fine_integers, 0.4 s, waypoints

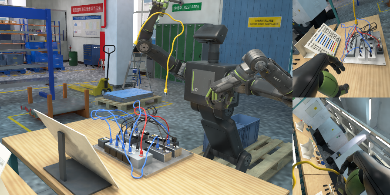R 444 30 711, 50 35 -79, 41 71 57, 0, tips 18 36 107, 19 51 108, 7 45 63, -10 43 56, -22 42 51. L 403 353 352, -18 -16 -97, -65 76 -1, 34, tips 15 -23 124, 24 -71 125, 6 -71 125, -10 -41 66, -21 -39 60. Base. Camera 1268 984 612, -60 -77 -23, -79 61 3
44384,3016,71083,7821,25354,7149,0,1763,3599,10690,1942,5092,10836,676,4492,6252,-1001,4319,5588,-2164,4155,5094,40306,35255,35166,10130,-27335,1301,3365,1476,-2258,12417,2379,-7119,12512,621,-7126,12502,-979,-4065,6624,-2134,-3868,5988,0,0,0

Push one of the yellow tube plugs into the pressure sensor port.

44415,2929,71085,7822,25355,7153,13,1836,4295,10339,2041,4407,10419,677,4465,6315,-1014,4348,5566,-2121,4133,5139,40329,35187,35173,10123,-27332,1299,3340,1487,-2266,12417,2377,-7123,12510,619,-7130,12498,-983,-4073,6631,-2110,-3861,5987,-668,-12321,814
